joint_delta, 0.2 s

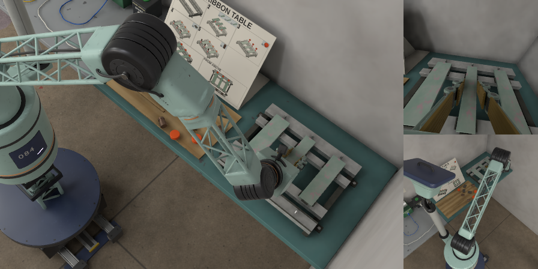R joints -19 55 92 79 48 45, 839 542 74, 0 78 -63, 100 0 0, 39. Torso joints 165. Base. Camera 1019 -207 1349, -31 41 -86, 75 66 5

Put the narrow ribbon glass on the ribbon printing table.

R501500500499500500516 B500500500
